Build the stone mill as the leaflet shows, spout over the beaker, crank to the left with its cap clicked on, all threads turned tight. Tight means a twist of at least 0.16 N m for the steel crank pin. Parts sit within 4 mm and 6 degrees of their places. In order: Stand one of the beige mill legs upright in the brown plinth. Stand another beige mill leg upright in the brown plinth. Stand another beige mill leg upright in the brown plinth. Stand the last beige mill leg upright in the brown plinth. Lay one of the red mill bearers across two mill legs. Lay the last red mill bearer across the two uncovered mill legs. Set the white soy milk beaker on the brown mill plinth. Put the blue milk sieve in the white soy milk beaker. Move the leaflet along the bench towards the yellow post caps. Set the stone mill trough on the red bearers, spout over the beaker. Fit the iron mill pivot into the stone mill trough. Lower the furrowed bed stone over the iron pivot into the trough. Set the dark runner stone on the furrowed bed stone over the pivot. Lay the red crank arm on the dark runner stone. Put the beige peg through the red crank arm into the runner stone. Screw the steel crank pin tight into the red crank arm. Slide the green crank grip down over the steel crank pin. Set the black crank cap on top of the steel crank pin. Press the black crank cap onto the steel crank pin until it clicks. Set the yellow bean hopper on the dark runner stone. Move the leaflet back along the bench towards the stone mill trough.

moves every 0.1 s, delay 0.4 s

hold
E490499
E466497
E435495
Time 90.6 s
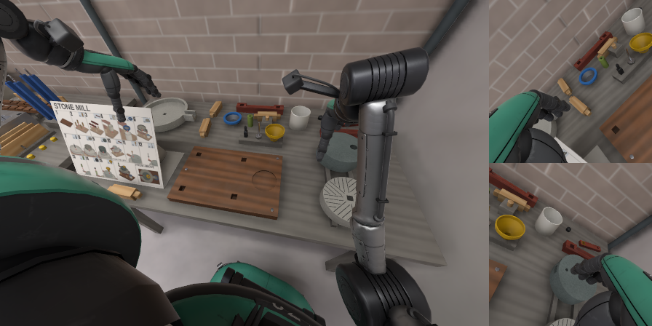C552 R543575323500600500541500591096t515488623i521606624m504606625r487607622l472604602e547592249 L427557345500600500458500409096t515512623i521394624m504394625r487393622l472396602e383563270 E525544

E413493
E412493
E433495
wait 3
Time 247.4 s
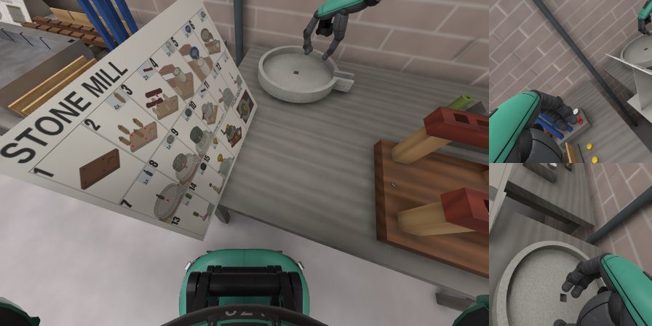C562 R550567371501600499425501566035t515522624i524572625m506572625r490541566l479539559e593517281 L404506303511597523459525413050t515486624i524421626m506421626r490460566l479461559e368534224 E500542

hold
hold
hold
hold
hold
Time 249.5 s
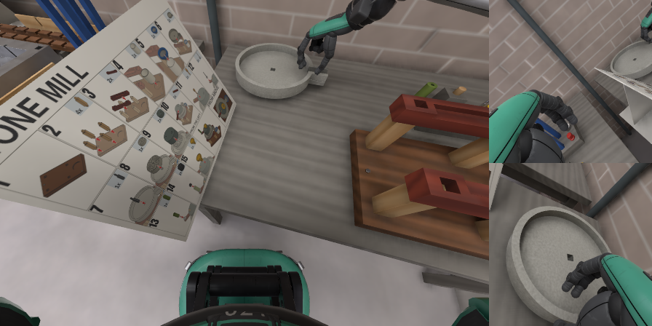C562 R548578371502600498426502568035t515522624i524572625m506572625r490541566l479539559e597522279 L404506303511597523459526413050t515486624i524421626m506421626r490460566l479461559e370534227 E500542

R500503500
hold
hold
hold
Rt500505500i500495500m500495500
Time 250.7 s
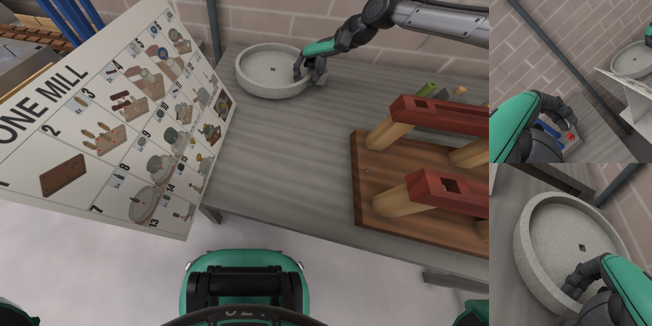C562 R548588370502600498429502570026t515526624i524567625m506568625r490541566l479539559e597525279 L404506303511597523459526413050t515486624i524421626m506421626r490460566l479461559e370534227 E500542

Rt500504500i499500500m500495500
Rt500504500m500500499
Rt500504500i500501499
Rt500504500m500501499
Rt500504500
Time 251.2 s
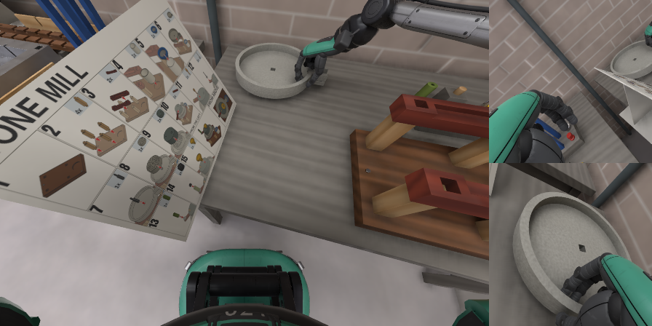C562 R547588370501600498429502570016t515531624i524561626m506561626r490541566l479539559e597525279 L404506303511597523459526413050t515486624i524421626m506421626r490460566l479461559e370534227 E500542

Rt500507498i499494499m500496499
Rt502522491i498486496m499488495r500500498l500500498
Rt505535481i497479492m499481491r500500497
R503499497t505538478i496478490m498480489l501500497
R509499493500498500500t505539477i496478490m498480489r500500497
R517499487t505538478i496477489r500500497l501501497
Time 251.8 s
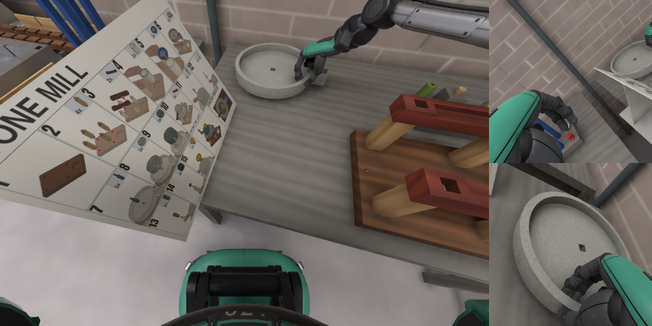C562 R548588370502600498429502570010t515536625i524562626m507561625r490541566l479539559e597525279 L404506303511597523459526413050t515486624i524421626m506421626r490460566l479461559e370534227 E500542

R525499482500497500500t504536479i497476489m495478489
R531499477t504535479i493475490m498477489r500500497l500500498
R536500474499498499500i494472489m499474487l500500498
R536500473r500501497l500500498e522498478
R535500473498499499500e521497476
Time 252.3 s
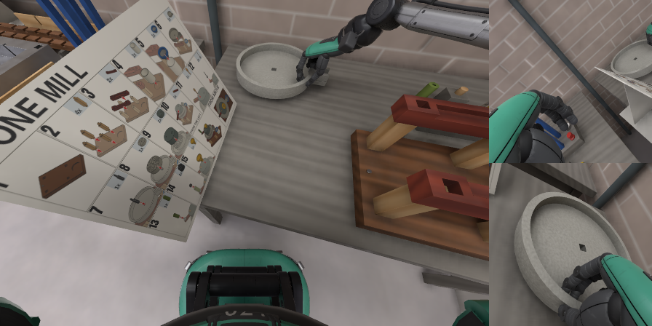C562 R550588368501600499428501569006t517541623i527563626m507562626r490540562l479539556e600525276 L404507303511597523459525413050t515486624i524421626m506421626r490460566l479461559e370534226 E500542

R533500474
R532500473498499499500r499501498l500501499
R532500473
R532500472
R532500471499501499500
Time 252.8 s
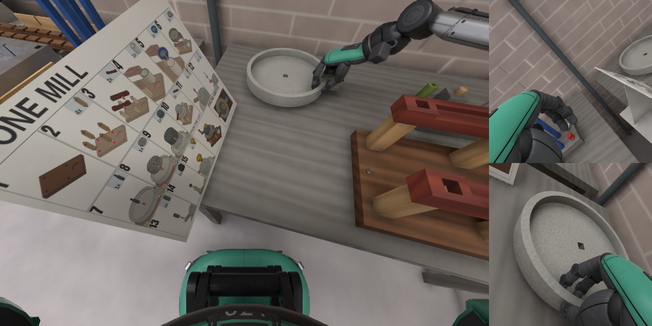C562 R560588360500600500426500567006t516545622i532566627m504566627r491541558l479540553e610525267 L404507303511597523459526413050t515486624i524421626m506421626r490460566l479461559e370534226 E500542

R531500470r500501499l500501499
R529500469498502499500
R529500469498502499500
R526500471498502499500
R523500474
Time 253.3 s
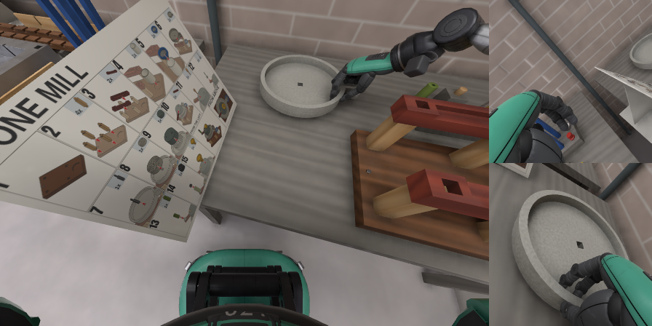C562 R572588349500600500425500566006t516545622i532566627m504566627r490542556l478541552e618526255 L404507303511597523459525413050t515486624i524421626m506421626r490460566l479461559e370534226 E500542

R518500481498501499500
R513500487
hold
hold
hold
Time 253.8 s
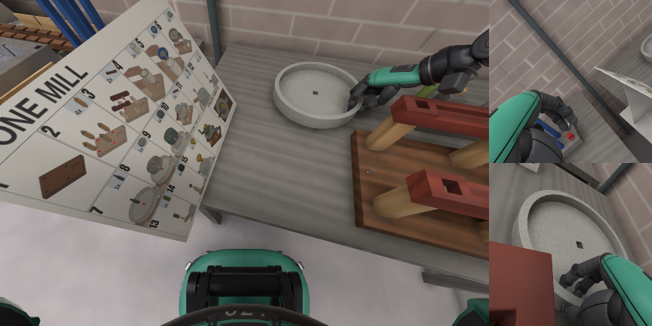C562 R582588337500600500428500569006t516545622i532566627m504566627r490543556l478542551e624528242 L404507303511597523459525413050t515486624i524421626m506421626r490460566l479461559e370534226 E500542

hold
hold
R503500497t503525486i489479492m501479491
R503500498t501509497i496494499m501493498
R502500499t501500500i501501500m500501500
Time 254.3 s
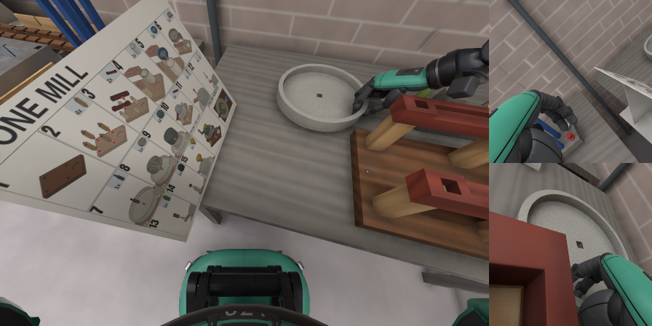C562 R584588335500600499428501569006t516544622i532565627m504566627r490543556l478542551e624528240 L404507303511597523459525413050t515486624i524421626m506421626r490460566l479461559e370534226 E500542

R501500499500500500500t500499500i503501500m499502500
R500500500t500499499i502502499
R499498500t500498499i501502499m499502499
R498490501t500492500i499505499m499504499r500499501l500499501
R498479502t500482501i496507499m500509498r500497503
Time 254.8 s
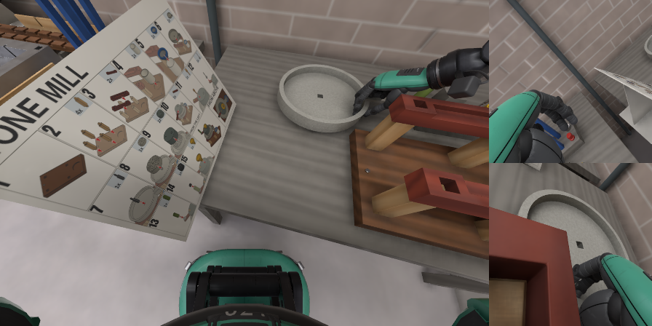C562 R585588335501600499428501569009t516543623i530566627m505567627r490543556l478542551e624528240 L404507303511597523459526413050t515486624i524421626m506421626r490460566l479461559e370534227 E500542

R499473502t499482502i494506499m501507499r500498506l501498505
R499473501i495502500m502503500l501499504
R499482500i496499500m502498500r500500503l501499506
Ri497498500m501497500r500500502
Rr500500502l500499504
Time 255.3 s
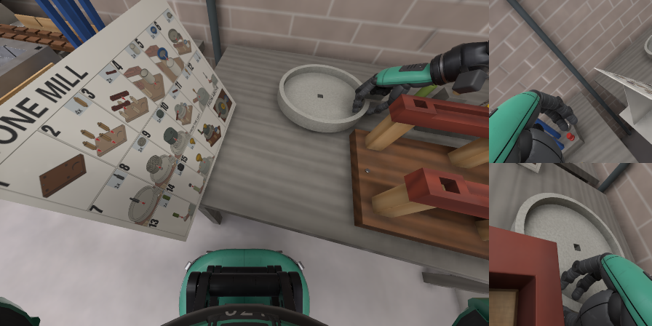C562 R584584335500600499428501569022t516534623i531571626m504572626r490541557l478541551e624528240 L404507303511597523459526413050t515486624i524421626m506421626r490460566l479461559e370534227 E500542

Rm500498500r500500502l500500502
Rm500499500r500500502
Rr500500502 Lt500501500i500499500m500499500
Rr500500502 Lt500506501i499492501m500495500r500501505l500500501
Lt500515501i498483501m499487501r499499525l501502514
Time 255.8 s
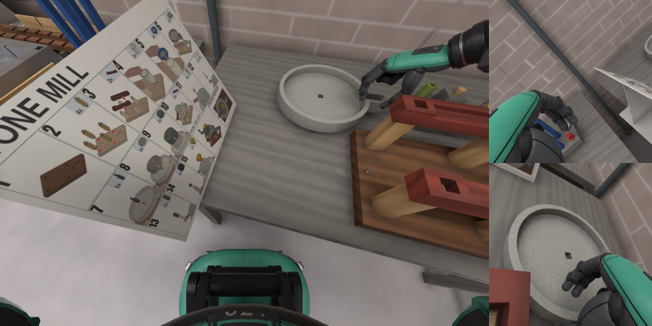C562 R584577336501600499428501569037t515521624i524573625m506573626r490540563l479539558e624527241 L404507303511597523459526413050t515486624i524421626m506421626r490460566l479461559e370534227 E500542

Lt500522499i497480499m499479500r497474550l499490538
Lt500520498i498482498m498478500r497444551l494458547
Li499489498m499485499r499441531l492438530
Lm499493499r500457508l494447508
Lr500480498l498470494
Lr500490498l500489495
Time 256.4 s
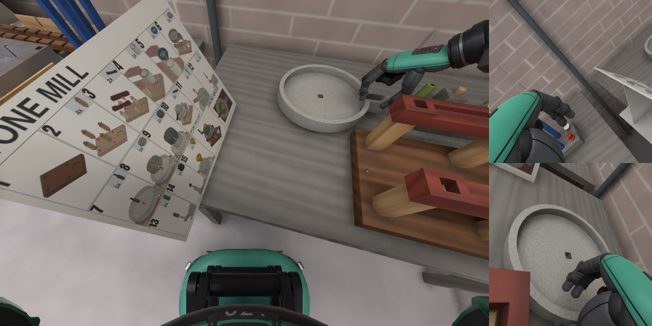C562 R584577336501600499428501569036t515521624i524572625m506572626r490540566l478539559e624527241 L404506303511597523459526413077t515499625i522405627m505409627r489459592l480464575e370534227 E500542

Rt500499501i500502501 Ll500495497
Rt500492502i499510502m500505501r500499505l501499501
Rt500480502i498518502m499516502r499501525l502497513
Rt500472499i498527499m498524501r497526550l499509538
Rt501474497i498524497m498524500r497554551l493541547
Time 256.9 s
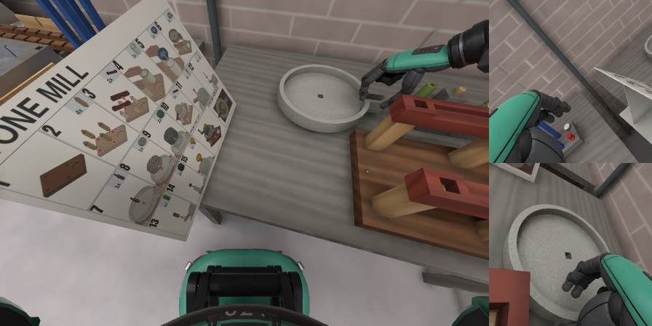C562 R584577336501600499428501569036t515521624i524572625m506572626r490540566l478539559e624527241 L404506303511597523459526413096t515512623i521396625m504394625r487395622l472398604e370534227 E500542

Rm499520498r498564530l491565530
Rr500538509l494556506
Rr501518498l498530493
Rr500508498l500510495
hold
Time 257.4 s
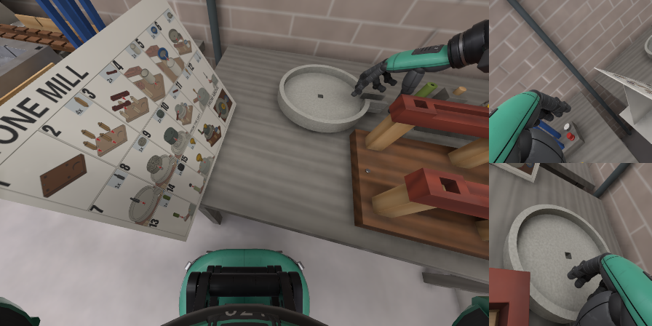C562 R584577336501600499428501569088t515495625i522600626m505595627r488560615l478547597e624527241 L404506303511597523459526413096t515512623i521396625m504394625r488393622l472399604e370534227 E500542

hold
Le501504506
hold
Le502507512
hold
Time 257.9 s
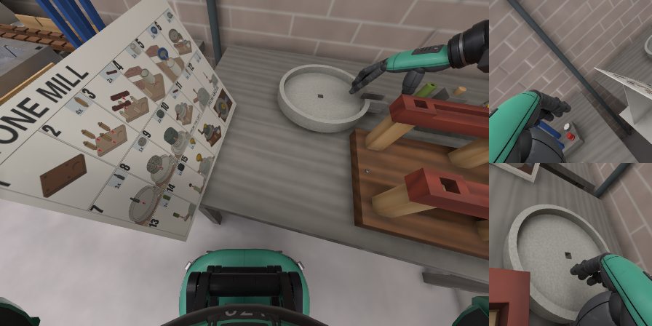C562 R584577336501600499428501569096t515488623i521604625m504606626r487605622l471604602e624527241 L404506303511597523459526413096t515512623i521396625m504394625r488393622l472399604e370534227 E500542

Le502508512
R501499500501500500500e501497498
hold
R500498500 L499499499
hold
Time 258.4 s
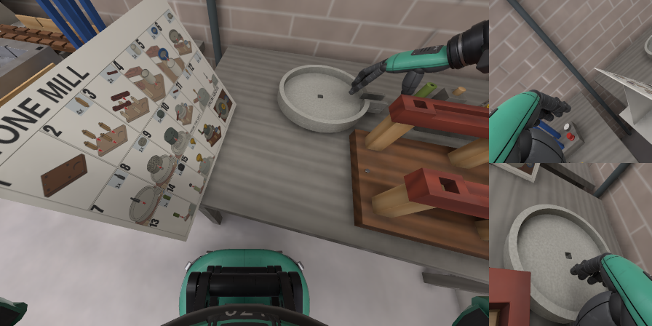C562 R584577336501600499428501569096t515488623i521604625m504606626r487606621l471604602e624527241 L404507303511597523459526413096t515512623i521396625m504394625r488393622l472399604e371537231 E500542

hold
R500500500
hold
R500497499 L500497499
R500489499e500498499 L500490498501500500500e501493500
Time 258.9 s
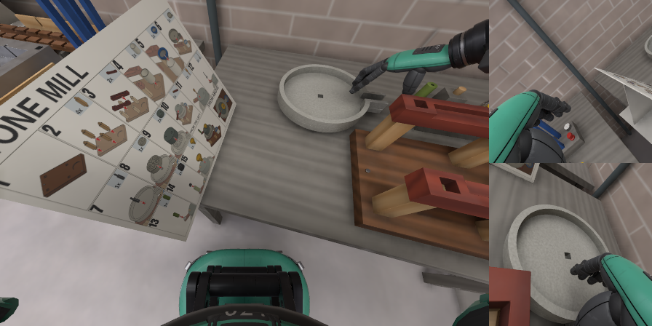C562 R584577336501600500428501569096t515488623i521604625m504606626r487606621l471604602e624526240 L404506303511597523459526413096t515512623i521396625m504394625r488393622l472399604e371538232 E500542

R500479499501500500500e499492498 L500481497e501484498
R500472499e498487498 L500472496e501474494
R501471499e497485499 L500471497e500469491
R501474499e496484500 L500473499e500470492
R500477500e496484500 L500477501e501474493
R500479500e496484500 L500479502e501476494
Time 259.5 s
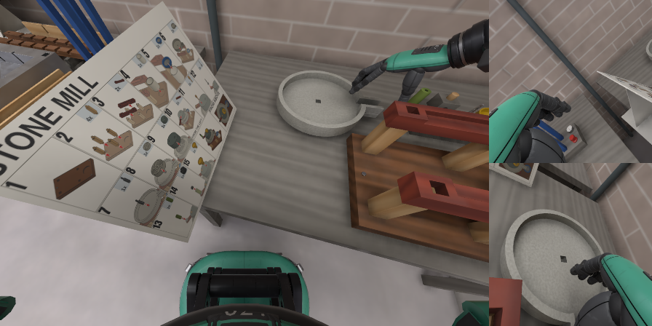C561 R584576337501600500428500569096t515488623i521604625m504606626r487606621l471604602e624528241 L404506304511596524459526413096t515512623i521396625m504394625r488393622l472399604e371537233 E500542

R500480500e496485500 L500480501e501477494
R500482500e495488501 L500481501e501478495
R500484501e494491501 L500483502e501479496
R500490501499500500500e493494501 L500489503e503486499
R500498500e494502502 L500496503499500500500e502495501
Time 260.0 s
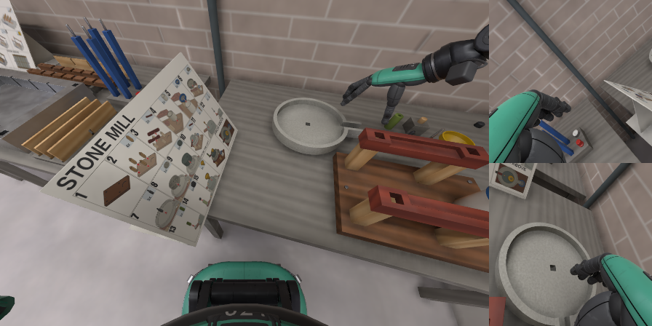C556 R584580346500600500428500569096t515487623i521604625m504606626r487606621l471604602e622538249 L404509312511597524459526413096t515512623i521396625m504394625r488393622l472399604e371540238 E500542

Re497505501 Le501499501
R500503500 L500502501
hold
hold
hold
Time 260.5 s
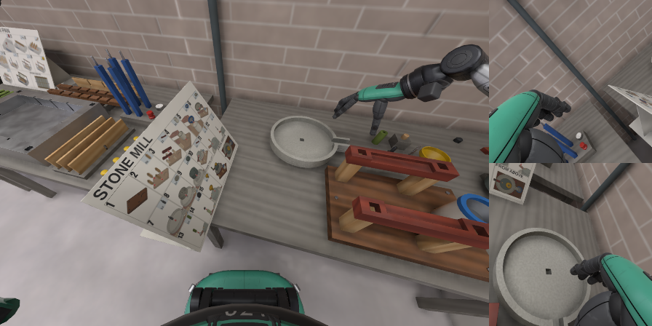C553 R584586352500600499428501569096t515487623i521605625m504606626r487606621l471604602e619546256 L404516318511597523459526413096t515512623i521396625m504394625r488393622l472399604e372544242 E500542

hold
B500496498
B502487494
B504475488
B506462482
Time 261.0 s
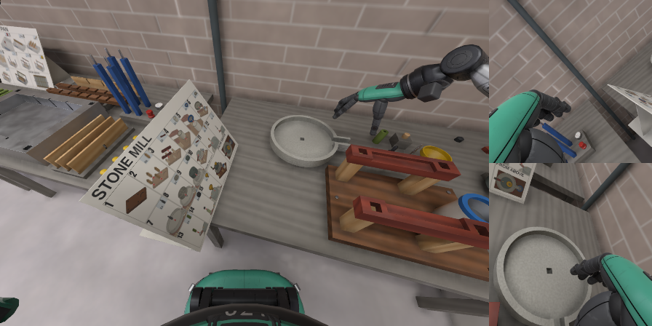C553 R584586351500600499428501569096t515487623i521605625m504606626r487606621l471604602e619546255 L404515318511597523459525413096t515512623i521396625m504394625r488393622l472399604e372543242 E500542

L507498501 B507452476
B508443472
B508437469
B509432468
B509430467
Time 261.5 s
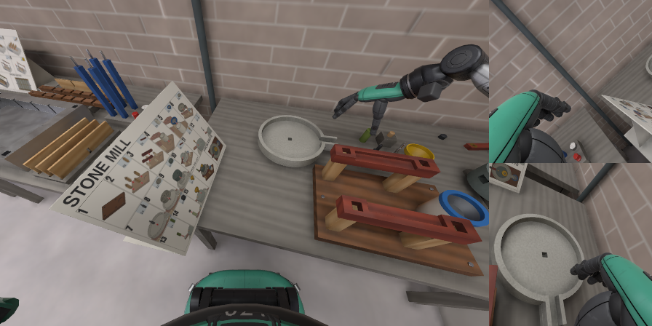C553 R584586351501600499428501569096t515487623i521605625m504606626r487606621l471604602e617546256 L404515318512597523459526413096t515512623i521396625m504394625r488393622l472399604e370543240 E500542

B509430466
B509433467
B508439470
B507446474
B506455478
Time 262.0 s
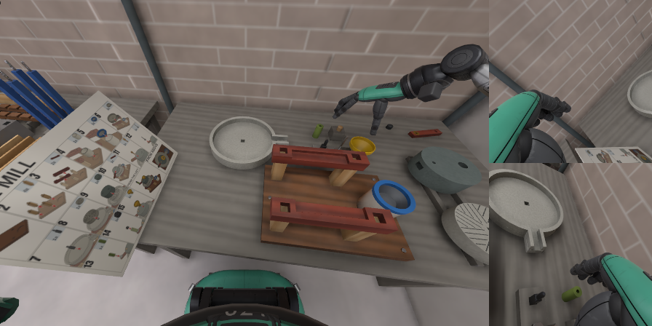C553 R584586351500600499428501569096t515487623i521605625m504606626r487606621l471604602e615546256 L404515318511597523459525413096t515512623i521396625m504394625r488393622l472399604e368543239 E500542

B505466483
B504479489
B502491495
hold
hold
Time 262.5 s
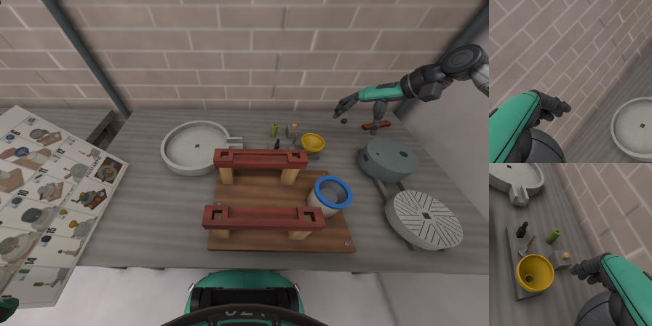C553 R584586351500600500428500569096t515487623i521605625m504606626r487606621l471604602e616546256 L404515318511597523458525413096t515512623i521396625m504394625r488393622l472399604e369543240 E500542

hold
hold
hold
hold
hold
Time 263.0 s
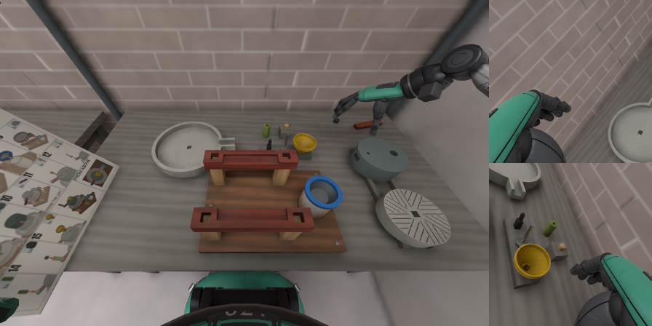C553 R584586351501600500428501569096t515487623i521605625m504606626r487606621l471604602e620546255 L404515318511597523459526413096t515512623i521396625m504394625r488393622l472399604e373543242 E500542

hold
hold
hold
hold
hold
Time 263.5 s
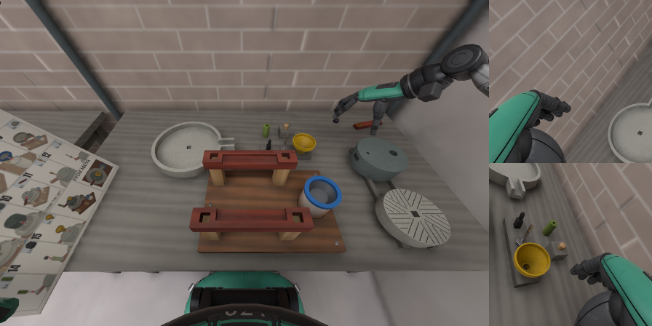C553 R584586351500600499428501569096t515487623i521605625m504606626r487606621l471604602e619546255 L404515318511597523459525413096t515512623i521396625m504394625r488393622l472399604e372543242 E500542

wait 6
R491496508497506502500t500505502i500495501m500495500r500494500l501497502 L498509505497494498500t500493501i500505500m500505500r500505500l500502501
R481493516494512503500i500495501 L496519510493489495500
R474492521492516504500i500496500 L495527515491485493500i500503500m500505500r500505500
R474493521492518504500t499505501i500501499m500496500r500497500 L496528517490484492500i500498499m500504500r500504500
R475494520492518504500t499503500i500503498l500498501 L498528516490484492500i500496498
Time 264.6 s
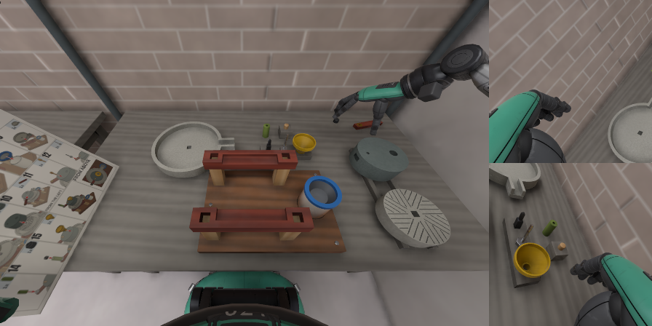C553 R584586351500600499428501569096t515487623i521605625m504606626r487606621l471604602e619546255 L404515318511597523459525413096t515512623i521396625m504394625r488393622l472399604e372543241 E500542

R475494519492518504500i500505498 L500527515490484493500i500495498
R475495517492518504500t500507501i500504499l500498501 L501528516490483493500t500495501i500494498
R473496516492519505500t500500499i500507498l500501500 L501528516490483493500t500500501i500496498
R472497514492518505500t500499500i500504498l500499500 L501528516491484492500i500495498
R472498513492518505500 L502528516491484492500t500502500
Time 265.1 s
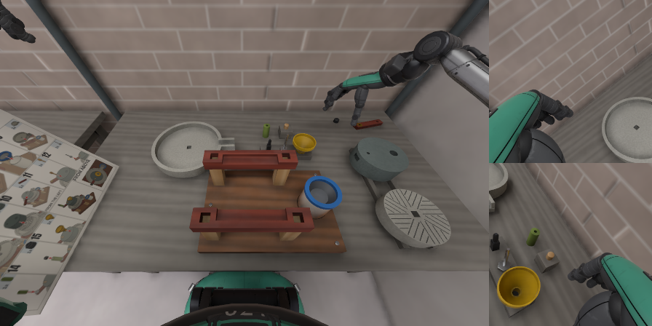C553 R573583360493599488448507585087t515495625i521595627m504600625r487599621l472601604e612548266 L402527324518598511483515403087t515505624i521405627m504401625r488400622l473403606e373546241 E500542

R472498512492518504500t500498500i500502499 L502528516490483492500
R472499511492518504500 L502528516490483492500
R471500510492518504500 L501528516490484493500
R470501508492518505500t500503501i500507498m500499500e482496514 L501529516490484493500
R470501507492519505500t501514502i500502500m500496500 L501528515490484493500
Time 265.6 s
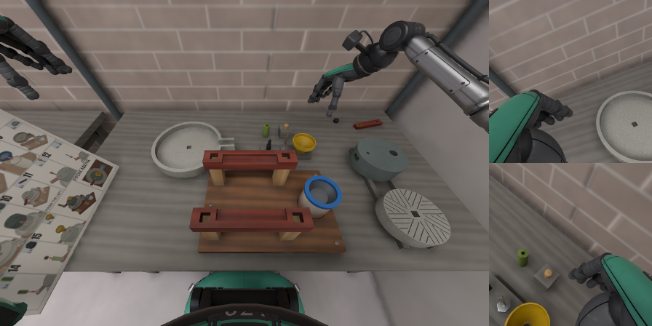C553 R559581368480595478477517596087t515496625i521596627m504599625r487599621l473597606e603547277 L403542332529596501512497401087t515505625i521404627m504401625r488401622l473403606e373546242 E500542

R471501506492519504500t501523502i500496501m500494500 L501528515490483492500
R470503505491518504500t501523500i500493501m500494500 L501528515491483492500
R470503505492518505500t500489498i501505499m500503500 L501529516491484493500
R470504504492518505500t499481498i501506498 L501529515490484493500
R470505503492518504500t499480498i500505498 L502528515490484493500
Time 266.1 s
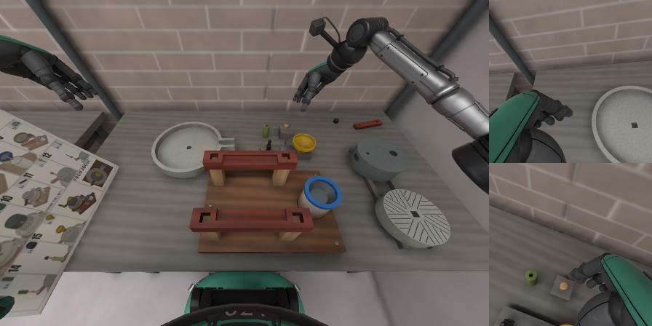C553 R543581372465590474506530595084t515499626i520598627m504598625r487599621l473595607e594546285 L405556340542590494538476411087t515505625i521404627m504401625r488401622l473402606e376550249 E500542

R470506501491518504500i500502499 L502528515490484492500
R470506500492518505500i500505498 L501528515490484492500
R470507499492518505500t500499500 L501529515490483493500
R471508498492518504500 L502529514490483493500
R471510497491518504500e482501506 L502529514490483493500
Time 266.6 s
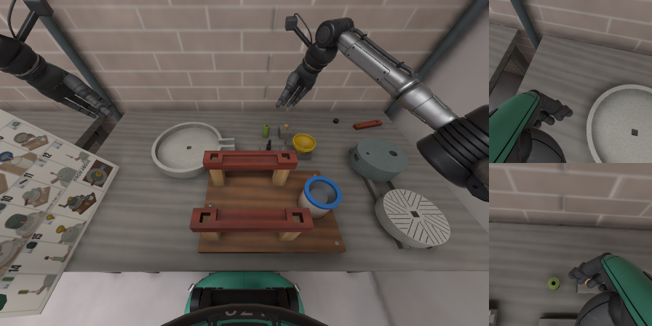C553 R529582375452584475530543585083t515500625i521598627m504598626r487599621l473595607e583547291 L406570347555583492555457428087t515505625i521404627m504401625r488401622l473402606e381556257 E500542

R471511496491518505500i500504498e484501504 L502529514490484493500
R472511494492518505500e484505503 L501528515490484493500
R473512493492518505500e484507501 L502527515491484492500
R474514491492518504500e485509501 L502527514491484493500
R475516490491518504500e487510500 L502527512491485493500
